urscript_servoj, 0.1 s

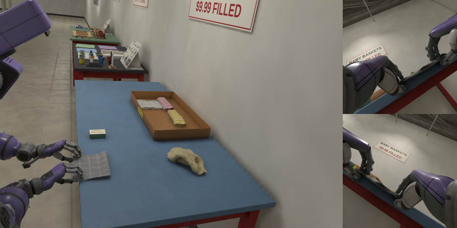R joints 51 42 -96 114 -85 -76 111, 389 -38 5, 85 24 -48, 46 13 88, 17, tips 15 30 124, 21 63 125, 4 61 125, -13 60 122. L joints -8 11 -11 116 -2 21 4, 388 103 5, 85 -24 -47, -45 13 -88, 15, tips 15 -32 124, 21 -62 126, 4 -62 125, -13 -60 122. Torso joints 395. Base. Camera 373 -1010 694, 34 86 -37, 94 -32 12
servoj([0.8893, 0.7259, -1.6744, 1.9902, -1.4849, -1.3341, 1.9378]) # right
rq_move(210) # right
set_thumb([0.015, 0.030, 0.124]) # right
set_index([0.021, 0.063, 0.125]) # right
set_middle([0.004, 0.061, 0.125]) # right
set_ring([-0.013, 0.060, 0.122]) # right
servoj([-0.1312, 0.1845, -0.1838, 2.0221, -0.0401, 0.3641, 0.0745]) # left
rq_move(215) # left
set_thumb([0.015, -0.032, 0.124]) # left
set_index([0.021, -0.062, 0.126]) # left
set_middle([0.004, -0.062, 0.125]) # left
set_ring([-0.013, -0.060, 0.122]) # left
set_torso([0.395])
set_base([0.000, 0.000, 0.0000])

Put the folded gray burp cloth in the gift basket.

servoj([0.8897, 0.7293, -1.6730, 1.9988, -1.4834, -1.3328, 1.9329]) # right
rq_move(228) # right
set_thumb([0.015, 0.034, 0.124]) # right
set_index([0.021, 0.059, 0.125]) # right
set_middle([0.004, 0.058, 0.125]) # right
set_ring([-0.013, 0.059, 0.122]) # right
servoj([-0.1329, 0.1850, -0.1836, 2.0295, -0.0400, 0.3587, 0.0745]) # left
rq_move(233) # left
set_thumb([0.015, -0.035, 0.124]) # left
set_index([0.021, -0.058, 0.125]) # left
set_middle([0.004, -0.059, 0.125]) # left
set_ring([-0.013, -0.059, 0.122]) # left
